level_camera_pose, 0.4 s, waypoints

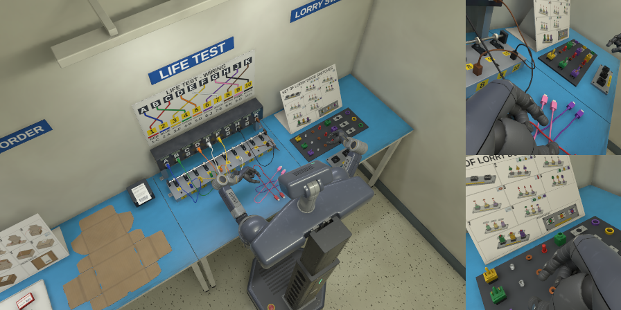R 470 1680 1171, -61 76 21, 32 0 95, 12, tips 15 28 124, 15 66 125, 7 43 74, -10 40 66, -21 39 60. L 60 1716 951, 84 51 -18, -17 -7 -98, 12, tips 15 -28 124, 15 -66 125, 7 -43 74, -10 -40 66, -22 -39 60. Base. Camera 1855, -4 84 54, 100 5 0
R617920543439576521532500595012t500500500i500500500m500500500r500500500l500500500 L515929488584551482483493402012t500500500i500500500m500500500r500500500l500500500 B500500500

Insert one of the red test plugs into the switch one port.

R617920543439576521532500595011t499501500 L526934481563566460445502417012i499500501
